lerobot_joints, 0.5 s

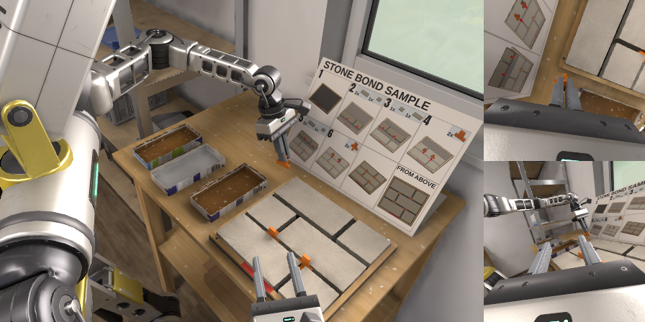R joints 18 54 -39 106 -20 52 -105, 382 -102 143, 9 98 17, 100 -9 0, 52. L joints 90 55 -97 91 -84 64 -19, 522 243 82, 20 -27 -94, -80 -59 0, 6. Torso joints 386. Base. Camera 234 -462 726, 18 73 -66, 97 -24 0
{"right_j1.pos": 17.6, "right_j2.pos": 54.4, "right_j3.pos": -39.1, "right_j4.pos": 105.5, "right_j5.pos": -20.5, "right_j6.pos": 51.9, "right_j7.pos": -105.0, "right_grip.pos": 48, "left_j1.pos": 89.9, "left_j2.pos": 54.7, "left_j3.pos": -97.4, "left_j4.pos": 91.2, "left_j5.pos": -84.0, "left_j6.pos": 63.5, "left_j7.pos": -18.8, "left_grip.pos": 5, "t1.pos": 385.6, "forward.pos": 0.0, "left.pos": 0.0, "turn_left.pos": 0.0}

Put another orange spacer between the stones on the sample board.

{"right_j1.pos": 17.6, "right_j2.pos": 54.4, "right_j3.pos": -39.0, "right_j4.pos": 105.5, "right_j5.pos": -20.5, "right_j6.pos": 52.0, "right_j7.pos": -105.0, "right_grip.pos": 48, "left_j1.pos": 89.4, "left_j2.pos": 33.9, "left_j3.pos": -95.6, "left_j4.pos": 84.3, "left_j5.pos": -86.8, "left_j6.pos": 64.1, "left_j7.pos": -8.7, "left_grip.pos": 0, "t1.pos": 385.7, "forward.pos": 0.0, "left.pos": 0.0, "turn_left.pos": 0.0}
